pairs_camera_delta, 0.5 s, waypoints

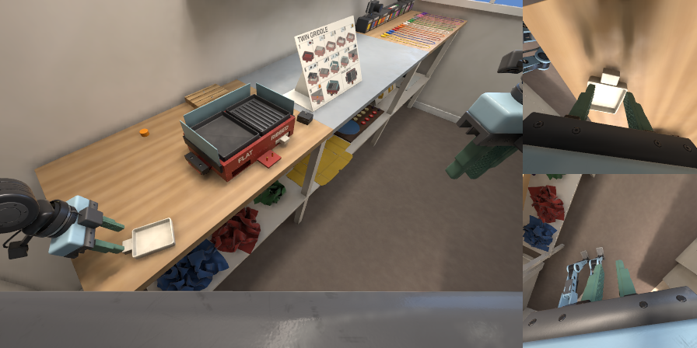R 327 -7 338, 0 63 77, 100 0 0, 21. L -347 154 506, 31 50 81, -37 -72 59, 48. Base. Head 0 50. Camera 548, 0 -64 -77

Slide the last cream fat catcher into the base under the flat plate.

R: position x=+0 y=+0 z=+0 rotation rx=+0.1 ry=+0.0 rz=+0.0 | L: position x=+1 y=+28 z=+30 rotation rx=-0.1 ry=+0.4 rz=-0.3 | base forward=+0 left=+0 turn_left=+0.0 | head pan=-0.1 tilt=+0.0
